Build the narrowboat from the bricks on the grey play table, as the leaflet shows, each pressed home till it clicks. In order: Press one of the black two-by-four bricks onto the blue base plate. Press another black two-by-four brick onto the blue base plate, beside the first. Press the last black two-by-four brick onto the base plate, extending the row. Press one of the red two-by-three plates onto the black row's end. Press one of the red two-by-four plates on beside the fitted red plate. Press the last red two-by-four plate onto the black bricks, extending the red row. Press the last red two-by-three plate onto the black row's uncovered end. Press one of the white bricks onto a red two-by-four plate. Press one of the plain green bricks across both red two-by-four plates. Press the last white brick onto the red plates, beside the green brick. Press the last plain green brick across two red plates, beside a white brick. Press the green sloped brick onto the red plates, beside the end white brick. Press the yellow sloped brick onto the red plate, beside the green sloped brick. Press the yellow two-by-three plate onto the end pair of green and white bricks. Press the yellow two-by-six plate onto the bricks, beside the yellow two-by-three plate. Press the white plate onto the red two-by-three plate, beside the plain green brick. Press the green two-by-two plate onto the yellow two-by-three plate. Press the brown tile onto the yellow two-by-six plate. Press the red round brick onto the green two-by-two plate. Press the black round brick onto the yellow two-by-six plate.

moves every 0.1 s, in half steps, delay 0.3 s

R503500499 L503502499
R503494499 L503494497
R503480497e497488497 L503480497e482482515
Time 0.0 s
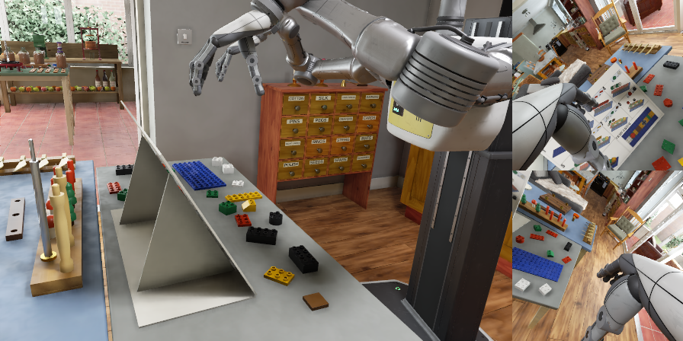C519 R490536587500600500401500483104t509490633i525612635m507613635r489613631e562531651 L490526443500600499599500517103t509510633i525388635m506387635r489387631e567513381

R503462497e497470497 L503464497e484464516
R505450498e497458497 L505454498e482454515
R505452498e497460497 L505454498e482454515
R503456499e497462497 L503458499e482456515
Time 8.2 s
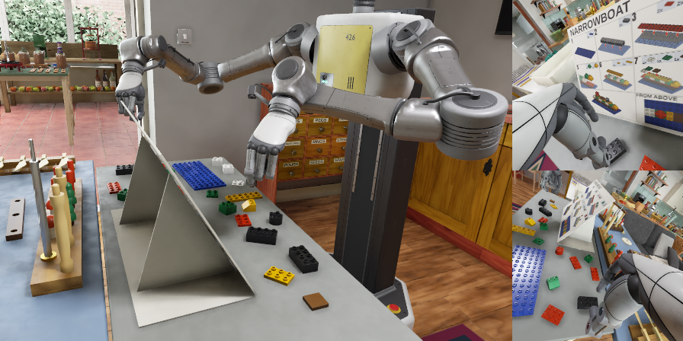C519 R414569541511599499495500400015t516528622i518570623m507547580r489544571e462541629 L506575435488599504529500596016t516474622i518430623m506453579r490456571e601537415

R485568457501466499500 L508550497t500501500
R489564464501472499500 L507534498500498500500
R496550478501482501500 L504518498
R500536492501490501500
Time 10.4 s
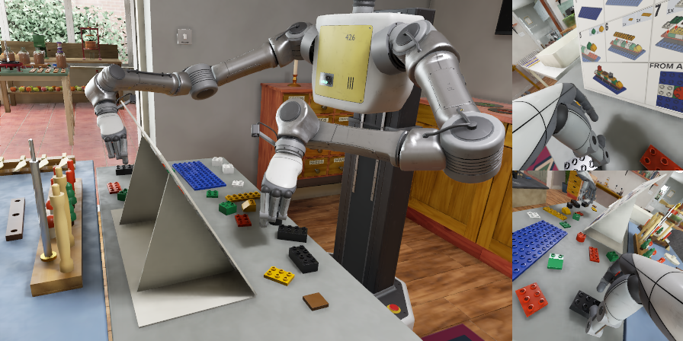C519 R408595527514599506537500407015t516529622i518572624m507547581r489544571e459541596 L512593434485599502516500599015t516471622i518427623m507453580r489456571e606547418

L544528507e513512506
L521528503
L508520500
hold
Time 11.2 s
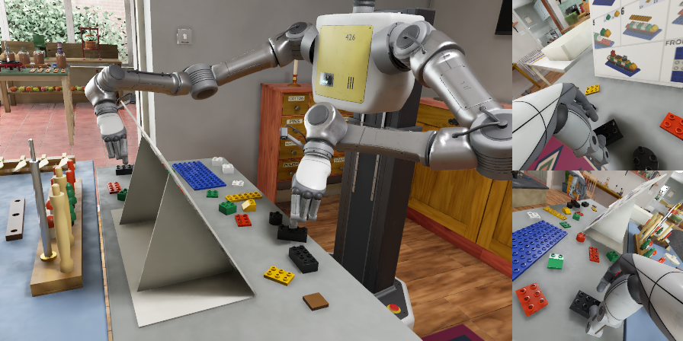C519 R408595527514599506538500407015t516529622i518572624m507547581r489544571e459541596 L527595438485599503517500599015t516471622i518427623m507453580r489456571e620545418

L500524500t501496500i501505500
L501510499
L503504500t501496500i501505500
Lt500496500i500505500
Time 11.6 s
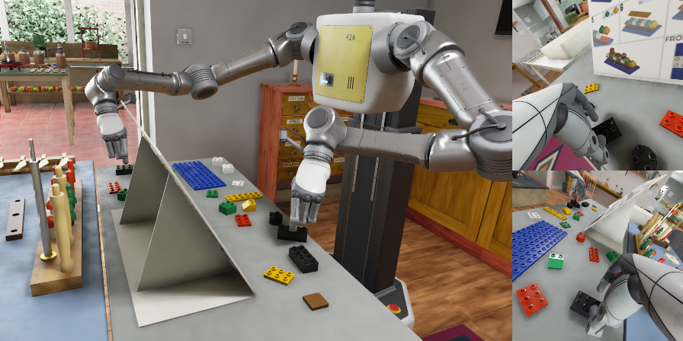C519 R408595527514599506537500407015t516529622i518572624m507547581r489544571e459541596 L527598438485599503517500599014t516471622i518427624m507453580r489456571e619547419

Lt500496500i500505500
Lt500500501i500501499
Lt500496499i501505498m500500498r500500499
L503504497t501491497i502509496m500500496r500500497
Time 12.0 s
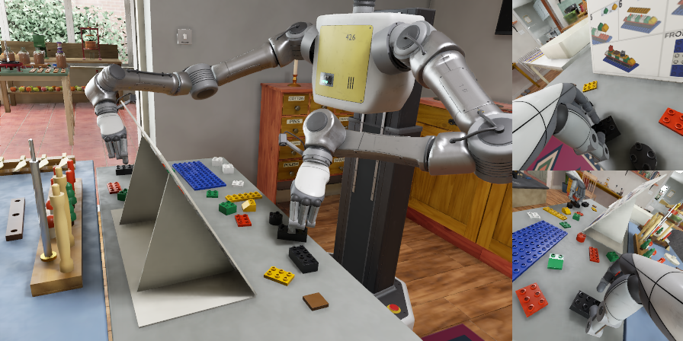C519 R408595527514599506538500407015t516529622i518572624m507547581r489544571e459541596 L527599438485599503517500599007t517467622i519433624m507453580r489456571e619547419

L503500497t501488496i502512495
L503488500t501488496i502511495m500500497r500500497
L500474503t501488496i502512495m500500497r500500497
L490464515500506500500t501489497i502510496m500500497r500500497
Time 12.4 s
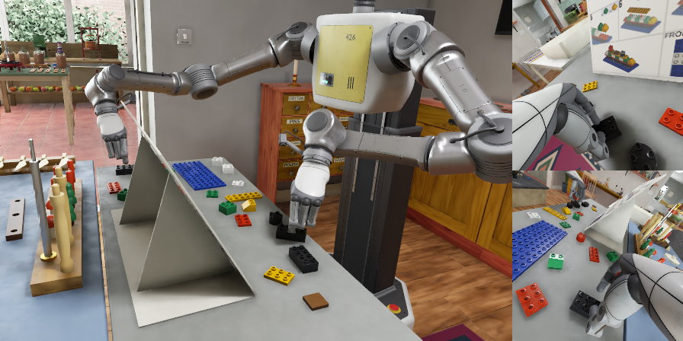C519 R408595527514599506537500407015t516529622i518572624m507547581r489544571e459541596 L527599438485599503517500599005t517466622i519435623m507453578r489456570e619547419

L478462531500512500500t501493498i501507497m500500497r500500497e438502498
L462464552500518500500t501493498m500500497r500499497e415508502
L447468568500524500500t501493498m500500497r500499497
L438476582500530500500t501495498i501506497m500500497
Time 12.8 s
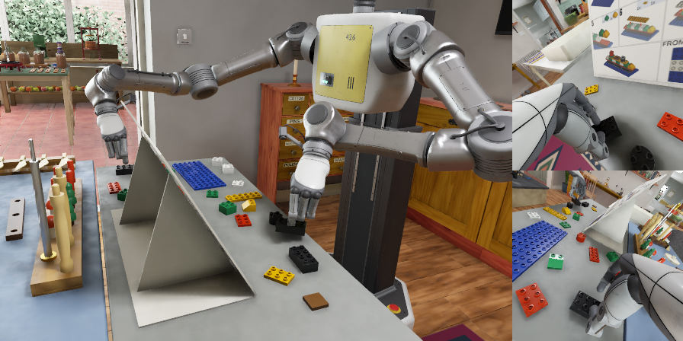C519 R408595527514599506538500407015t516529622i518572624m507547581r489544571e459541596 L526594439485599503519500598005t517466623i519435624m507453574r489456566e618546418

L437482586500532500500m500499498r500499498e384522525
L436488587500532500500e384518528
L437492586501530501500t501493498m500499499r500498499e384514534
L436494587501530501500t501492497i501508496m500499499e388514539
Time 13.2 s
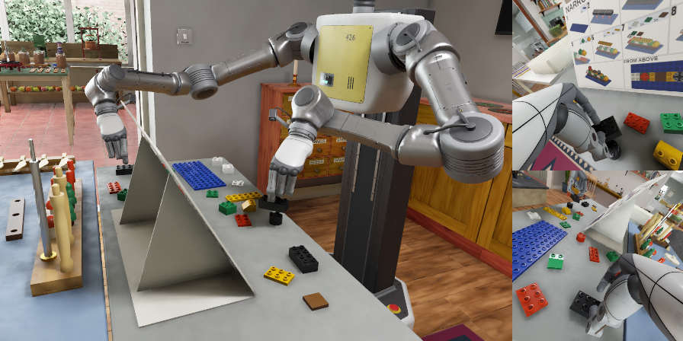C519 R408595527514599506537500407015t516529622i518572624m507547581r489544571e459541596 L515587453486599505535500594005t517466623i519435624m507453570r489455562e604548419

L434496586501532501500t501493498i501506497e391510545
L436500587501532501500t501492497i501508496e394506547
L436504587501532501500t501491497i502509496e397502550
L436506587501532501500t501489496i502510495e401500554
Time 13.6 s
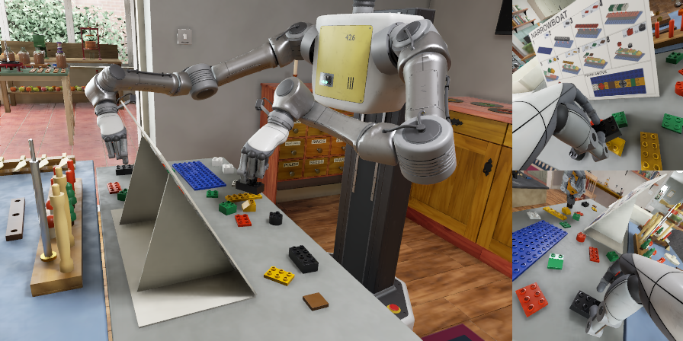C519 R408595527514599506537500407015t516529622i518572624m507547581r489544571e459541596 L501585472488599508555501584006t517466622i519435624m507452569r489453560e585551424

L436510587501532501500t501488496i502511495e406498558
L436514587501530501500t501488496i502512494e411498560
L437518583501530501500t501488496m500500499e417498563
L445524574501526501500t501488496e431502559
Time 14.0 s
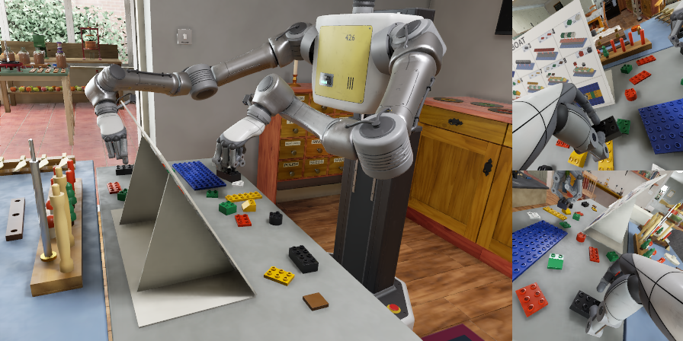C519 R408595527514599506537500407015t516529622i518572624m507547581r489544571e459541596 L487585491490599510573500569006t517466622i519435624m507451568r489453560e567551432

L457530558501522501500e445504553
L474530536503514503500e464506540
L490528515
L499518501
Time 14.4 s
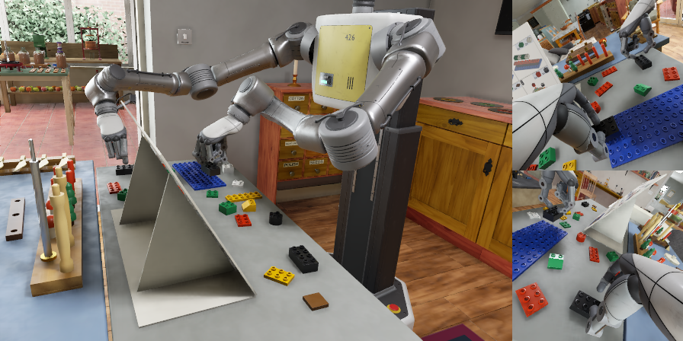C519 R408595527514599506537500407015t516529622i518572624m507547581r489544571e459541596 L473589508493599512585500552006t517466622i519435624m507451568r489453560e554551442

L501510499501500501500t501491497i502508496
Lt501494498i501505497
Lm500500501
hold
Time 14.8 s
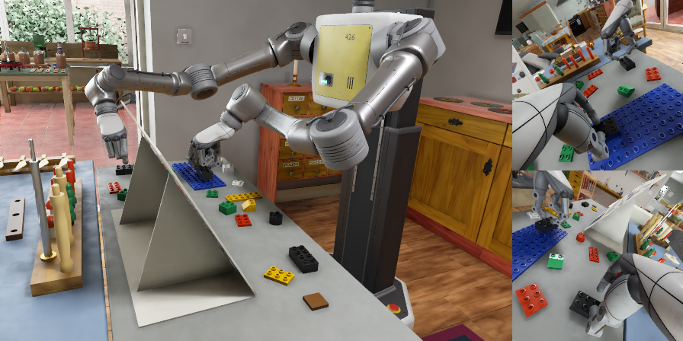C519 R408595526514599506538500407015t516529622i518572624m507547581r489544571e459541596 L469594514493599513589500546006t517466622i519435624m507451567r489453560e551552445

hold
L506506500503496500500
L507510498504492501500
L507512498
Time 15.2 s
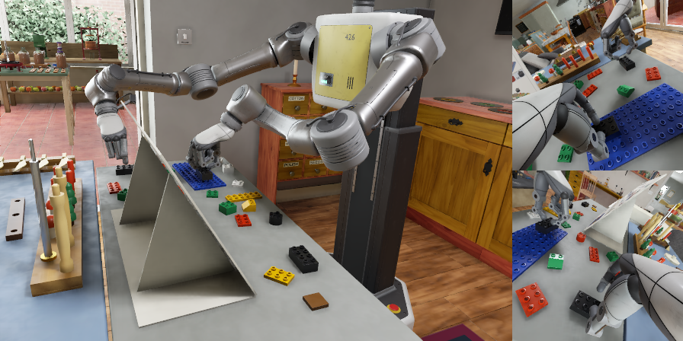C519 R408595527514599506537500407015t516529622i518572624m507547581r489544571e459541596 L469594514493599513589500546006t517466622i519435623m507451568r489453560e552552445

L504510498
L503508500
L503508500
L503512500
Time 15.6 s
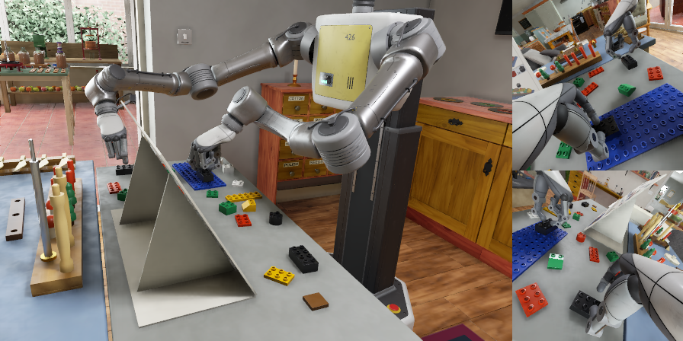C519 R408595527514599506538500407015t516529622i518572624m507547581r489544571e459541596 L470596514492599515587500549006t517466622i519435623m507451568r489453560e553554446

L504518498t501496499i501504499
L506526500t500499500i500502500
L507532501t500500501i500500501
L507530501t500501501i500499501
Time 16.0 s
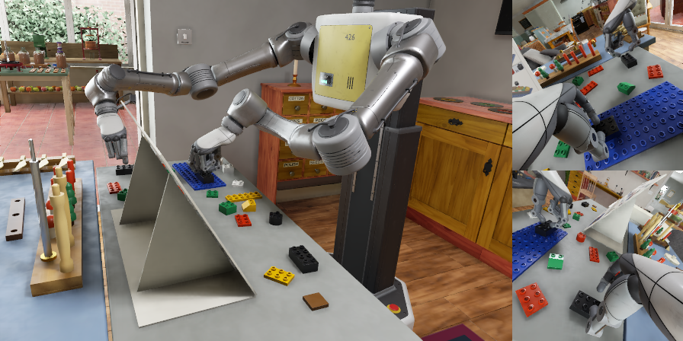C519 R408595527514599506537500407015t516529622i518572624m507547581r489544571e459541596 L470597514492599515587500549006t517466622i519435623m507451568r489453560e553555446

L506526500t500502501i500499501
L504512498
L503500497t499505502i499496502e477490514
L503496497t499508502i499492502m500501504r500502503
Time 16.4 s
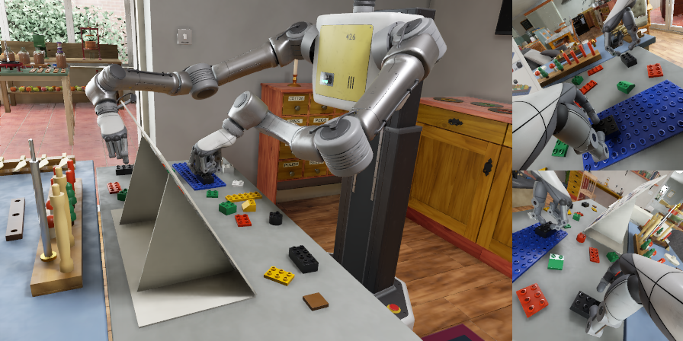C519 R409595527514599506538500407015t516529622i518572624m507547581r489544571e459541596 L470598514491598515587501549007t517466621i519434622m507451568r489453560e554556446

L504494498t499508502i499491502m500500506r500503507
L504494501t499506501i499493501m500500506r500503507
L503492500t500501500i500499500m500500506r500501506
L501488499t500498499i500502499m500501505r500500504
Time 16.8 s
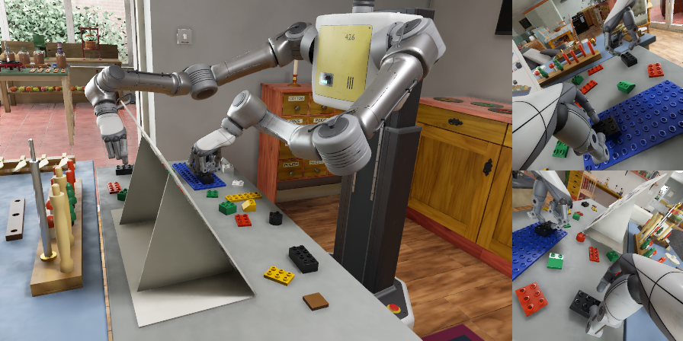C519 R408595526514599506537500407015t516529622i518572624m507547581r489544571e459541596 L470598514492599515587500549012t516470622i518431623m507452569r489454561e553555446

L501484499m500501504
L503488500t500498500i500501500
Lr500500501
Lt500499500m500500501
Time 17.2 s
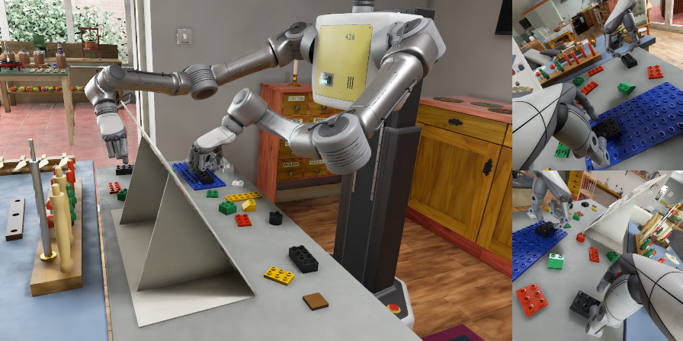C519 R408595527514599506537500407015t516529622i518572624m507547581r489544571e459541596 L470596514492599515587500549018t516474623i518426624m507452578r489456570e553554446

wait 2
R503504505
R503510511
R503518508
R506520502t500502500i500498500
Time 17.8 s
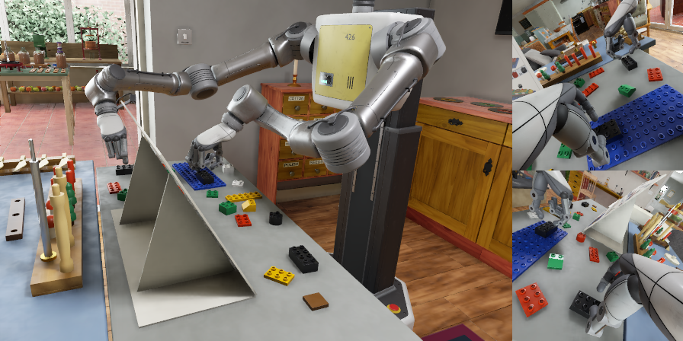C519 R408595527514599506537500407015t516529622i518572624m507547581r489544571e459541596 L470594514492599515587500549015t516472622i518427624m507453580r489456571e552554446

R506516500t501505500i501495500
R504508501i501495500
Rt501505500i501494500
Rt501505500i500495500
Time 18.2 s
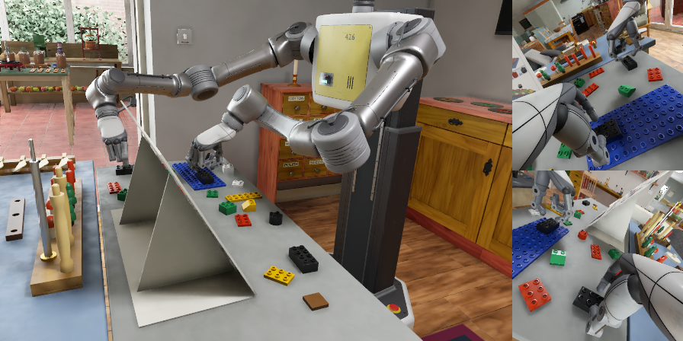C519 R408598528514599506537500407014t516529622i518572624m507547581r489544571e460542597 L470594514492599515587500549015t516472622i518427624m507453580r489456571e552554446

Rt501505500i500495500
Rt500504499i500496498m500500499
Rt501508497i502492496m500500497r500500497
Rt501512496i502488494m500500496
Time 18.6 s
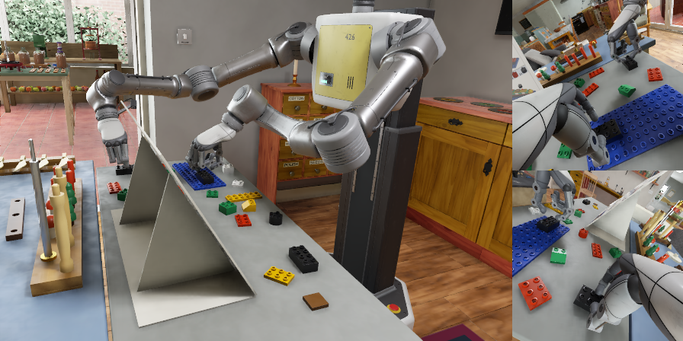C519 R408599528514599506538500407006t517534622i519566624m507547581r489544571e460542596 L470594514492599515587500549015t516472622i518427624m507453580r489456571e552554446

Rt501512496r500500497
Rt501509497i502491496m500500497r500500497
R506502500t500506498i501494497m500500497r500500497
Rt500506498m500500497r500500497
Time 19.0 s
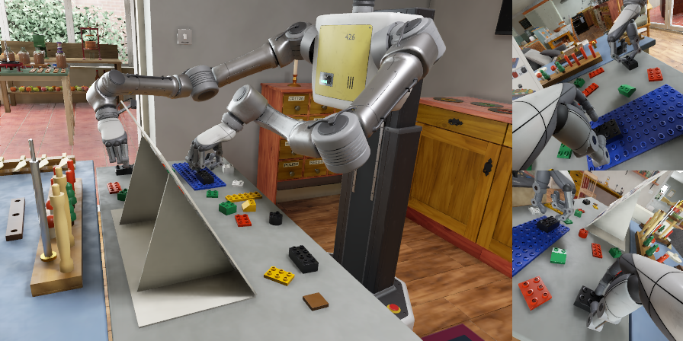C519 R408599528514599506537500407005t517535623i519566624m507547578r489544569e460542596 L470594514492599515587500549015t516472622i518427624m507453580r489456571e552554446

Ri501493497m500500497r500501497
Rt500507498i501492497m500500497r500501497
Rt501509497i502491496m500500497r500501497
Rt501510497i502490496m500500497r500501497
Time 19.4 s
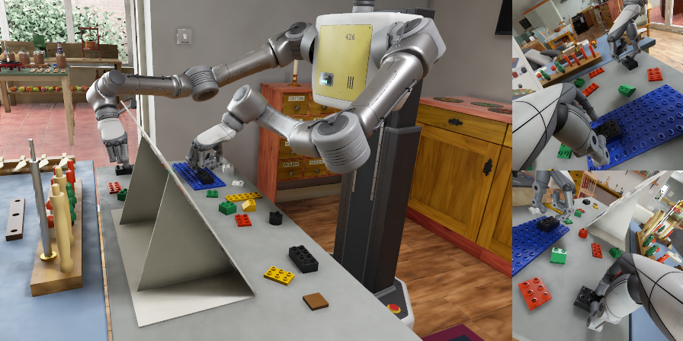C519 R408599528514599506538500407005t517535622i518566624m507547574r489544565e460542596 L470594514492599515587500549015t516472622i518427624m507453580r489456571e552554446

R504492501t501512496i502488495m500501497 L505494494
R507478501t501512496i502487494r500501499 L509482487
R511452502499506501500t501510496i502489495m500501499 L519474469
R519426503499512504500t500507498i501493497 L534474447500502500500e515478468
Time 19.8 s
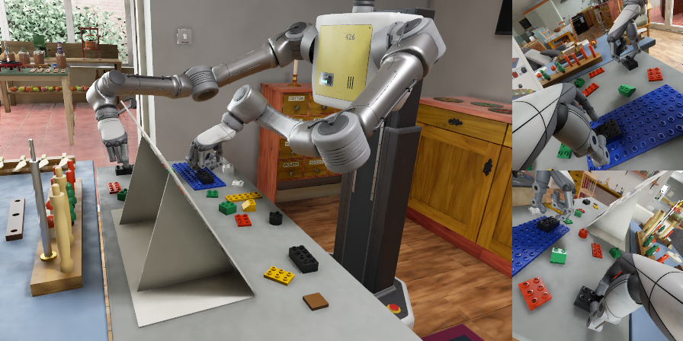C519 R408599528514599506537500407005t517535622i519566624m507547570r489545561e460542596 L470594514492599515587500549015t516472622i518427624m507453580r489456571e552554446

R527412505499520507500t500506498 L548478425500504500500e537472450
R536410508498530509500t500508497i501492496 L556480408500506500500e553468440
R542414507498536509500t501509497i502491496 L559486400e566470441
R546420506499538507500t501510496i502490495 L559490400499504499500e570470445
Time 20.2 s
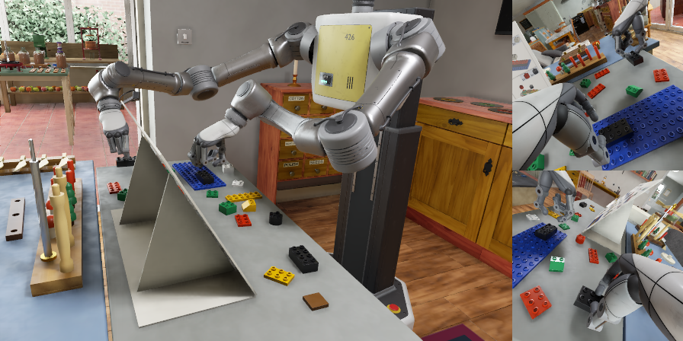C519 R410590528513599505534500406006t517535623i518565624m507548568r489546560e459542603 L474590508492599515587500549015t516472622i518427624m507453580r489456571e557551440

R548426503502538504500t501511496i502489495 L559494400499504499500e575466449
R550436501503538503500t501512496i502488494 L559496400500506500500e579460453
R551442500503538500500t501512496 L561498399
R554450500504538498500t501512496 L562500400501504499500
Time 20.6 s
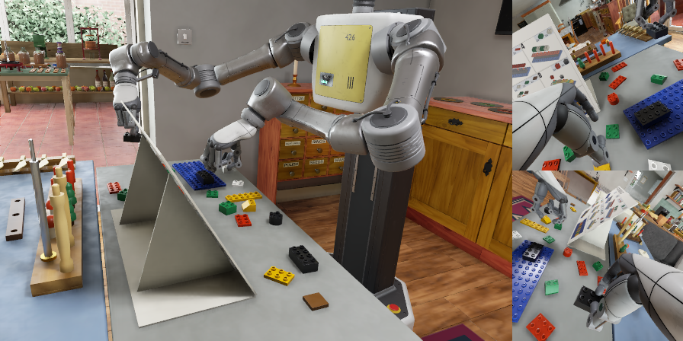C519 R417572530507600501510501401006t517535623i519565624m507548568r489546560e460542619 L485586488492599515589500546015t516472622i518427624m507453580r489456571e575545425

R555460498504538498500t501512495 L561502399499504499500
R555468495506538500500t501512495 L561504399499506499500e578448478
R556478494506538500500t501512495 L561506399e574442483
R558488492504538498500t501512496 L559506400500504500500e572442489
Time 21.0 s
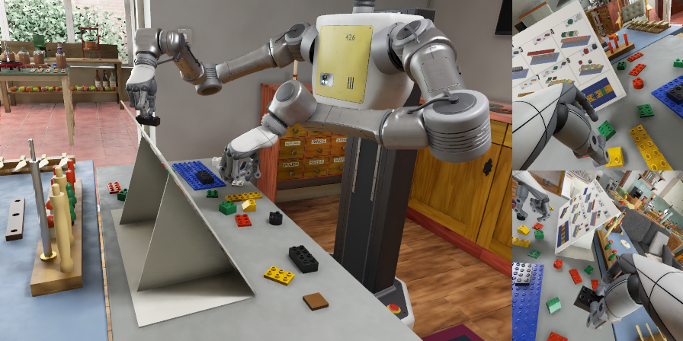C519 R427559530506600502482503402006t517535623i518565624m507548568r489546560e461541626 L498585467493599515590500543015t516472622i518427624m507453580r489456571e598535414

R556500491503538500500t501512496 L559508400500504500500e563444495
R555508490504538501500t501512496 L561510402500504500500
R556522491504538501500t501512496 L561516402500504500500
R556536488501538501500t501512496 L559520400499504501500
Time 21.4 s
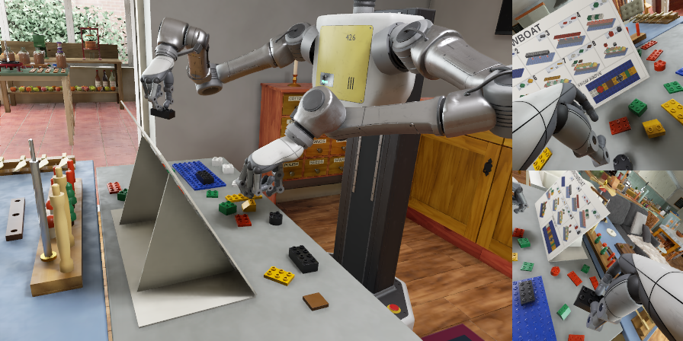C519 R439554530507600503455506411006t517535622i518565624m507548568r489546560e461542625 L510586446494599514592500540015t516472622i518427624m507453580r489456571e619522411

R553552491499538501500t500512495 L556522408499504501500
R552566496497538500500t500512495 L548526422500504500500
R547582502493536499500t500512495 L536530444
R542598507486532498500t500512496 L521532468
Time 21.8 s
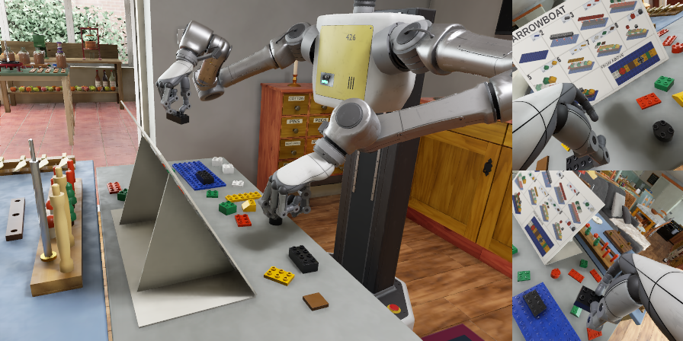C519 R450558528506600502432506427006t517535623i518565624m507548568r489546560e463548621 L522588426494599514593500536015t516472622i518427624m507453580r489456571e634511412

R533602514486526498500t500512496 L509526487
R525596514487518499500t500512496 L504514496
R515580510492508500500t500512496
R509556505496504499500t500509497i502491496
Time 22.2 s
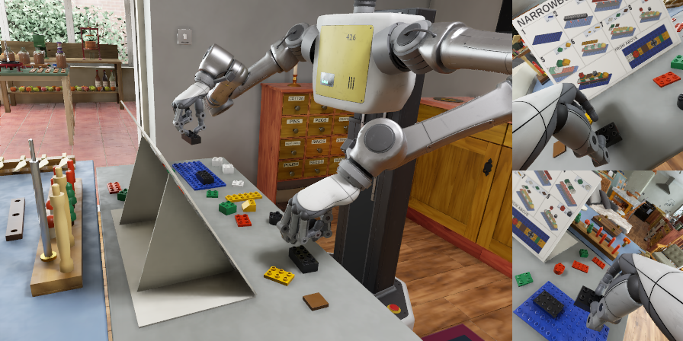C519 R459574528507600494415503447006t517535622i518565624m507548568r489546560e473563621 L529594413495599515594500535015t516472622i518427624m507453580r489456571e638508413

R504534501t500508497i502492496
R503516500t500506498i501494497
Rt500506498
Rt500506498
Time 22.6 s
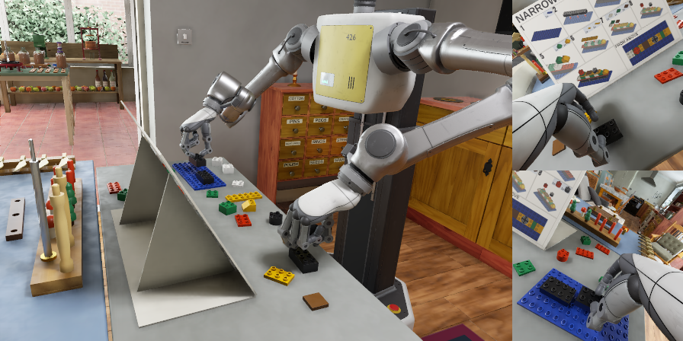C519 R462590530507599487411500454006t517535623i518565624m507548568r489546560e484573628 L530595413495599514594500535015t516472622i518427624m507453580r489456571e638509413

Rt500506498m500500501
R501502499t500506498
Rt500506498
R504506496499502501500t500506497
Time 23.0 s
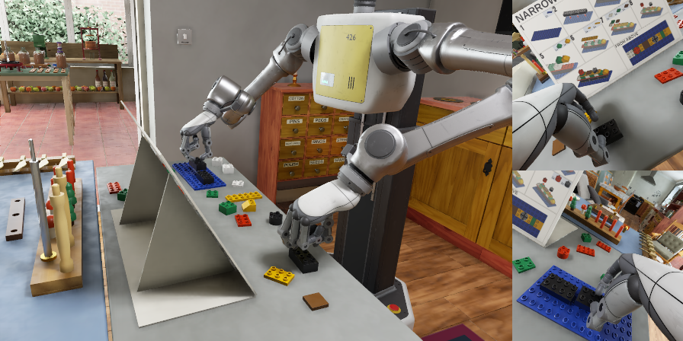C519 R462592530507599487411500455006t517535623i518565624m507548568r489546560e485574629 L530595413495599514594500535015t516472622i518427624m507453580r489456571e638509413

R505512491500506503500t500507497i501493497m500500499
R504516490501508501500t500507498
R504516493t500507498
R504512496t500508498
R504508498t500508498
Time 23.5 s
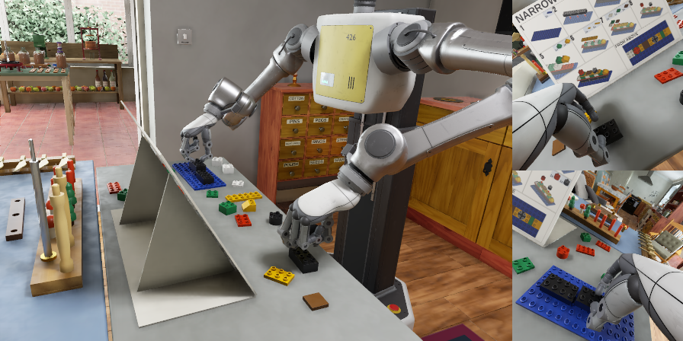C519 R462594529506599487410500457006t517535622i518565624m507548568r489546560e486575628 L530595413495599514594500535015t516472622i518427624m507453580r489456571e638509413

R501506499t500508497i502492496
R501506499t500508497
R503508500t500508497
R504514501t500506498i501494497
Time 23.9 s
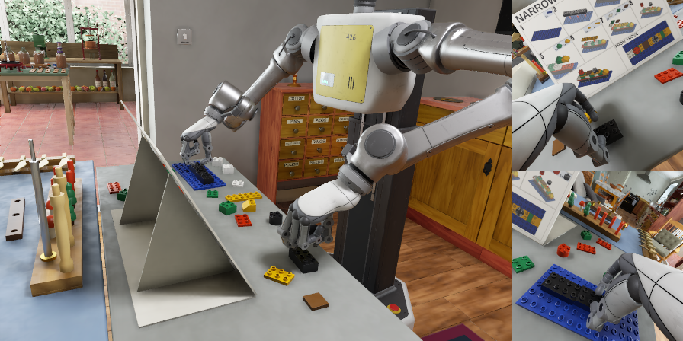C519 R462596528506599487409500458006t517535623i518565624m507548568r489546560e487576627 L530595413495599514594500535015t516472622i518427624m507453580r489456571e638509413

R504522501t500503499i500497499
R506532500t500500501i500500501
R507534501t500500501e510500528
Rt500499501i500501501
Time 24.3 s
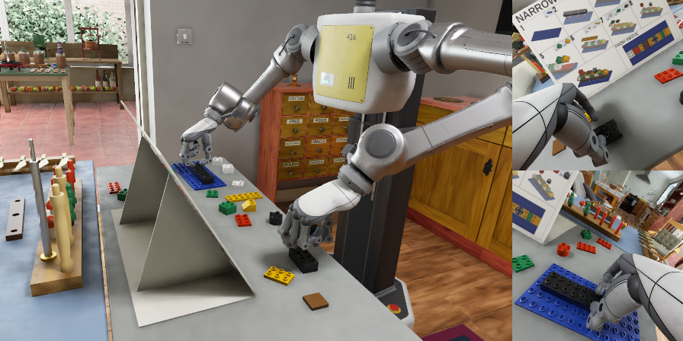C519 R462597528505599486409499458006t517535622i519566623m507548568r489546560e488577627 L530595413495599514594500535015t516472622i518427624m507453580r489456571e638509413

R504522501t500498501i500501501
R503506500t499497502i499502502
R501498499t499492502i499507502m500499502r500499502
R501496499t498491502i498509502m500499506r500498505
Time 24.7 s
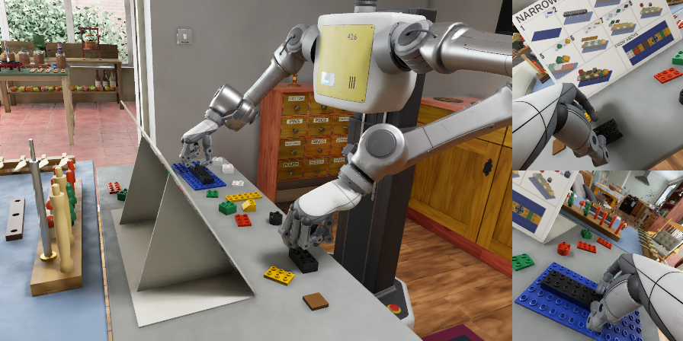C519 R462598528505599486409498458006t517535621i519567622m507548568r489546560e488576628 L530595413495599514594500535015t516472622i518427624m507453580r489456571e638509413

R503494500t498491501i498509502m500500506r500499506
R503494500t499496500i499503500m500500507r500499506
R504490498t500501500i500498500m500500506r500499505 L503502500
R504484498t501503499m500499505r500499504
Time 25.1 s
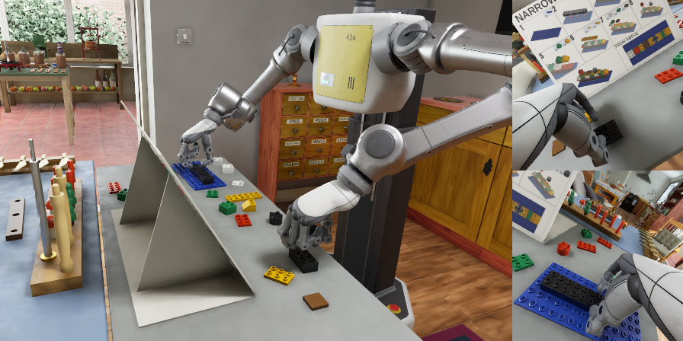C519 R462598528506599487409500458017t516528623i517574624m507547572r489545564e488576628 L530595413495599514594500535015t516472622i518427624m507453580r489456571e638509413

R503484500i500498500
Rt500502500
hold
hold
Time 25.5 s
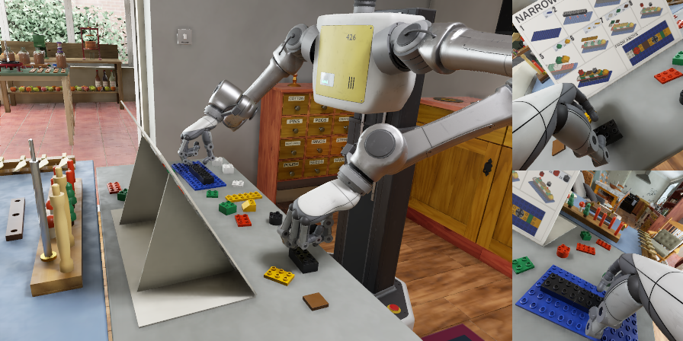C519 R462595528506599487409500458016t516527622i517573624m507547579r489544570e487576627 L530595413495599514594500535015t516472622i518427624m507453580r489456571e638509413

hold
hold
R503502497
R501502496
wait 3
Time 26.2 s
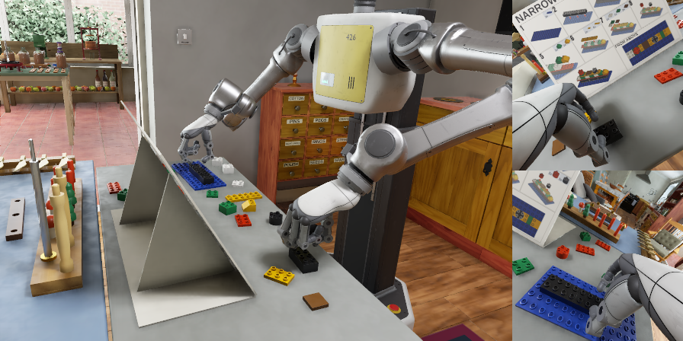C519 R462594528506599487409500458015t516529622i517573624m507546580r489544571e486575627 L530595413495599514594500535015t516472622i518427624m507453580r489456571e638509413

L501518499
L500530497t500498500i500502500
L500526497500502500500t501495500i501505500
L501512499t501495500i501505500
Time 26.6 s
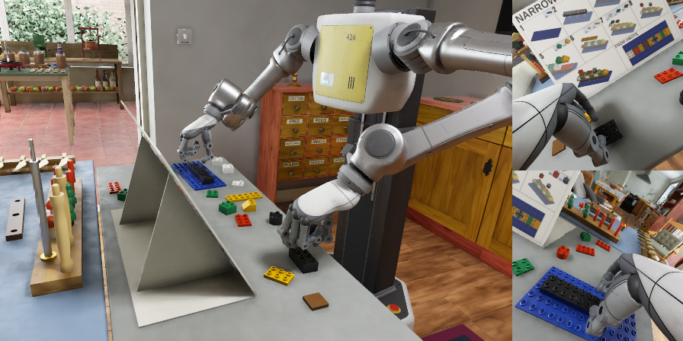C519 R462594528506599487409500458015t516529622i517573624m507546580r489544571e486575626 L530595413495599514594500535015t516472622i518427624m507453580r489456571e638509413

Lt501495500i501505500
Lt501495500i500505500
Lt501495500i500505500
Lt500499500i500501500
